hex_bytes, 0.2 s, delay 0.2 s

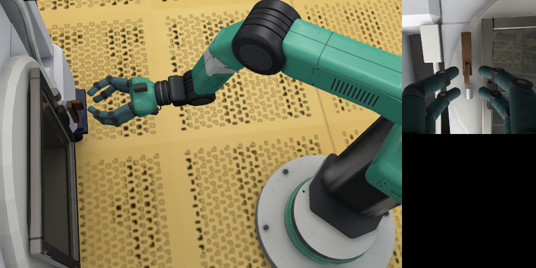R -184 935 472, -98 19 -12, 12 -1 -99, 28, tips 18 -22 146, 18 22 147, -18 22 147, -18 -22 147. Camera 1477, 7 92 39, 100 -7 0

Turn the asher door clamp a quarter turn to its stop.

7FE7F08AE7E57687F7C7A800800800800800800800800800800800800
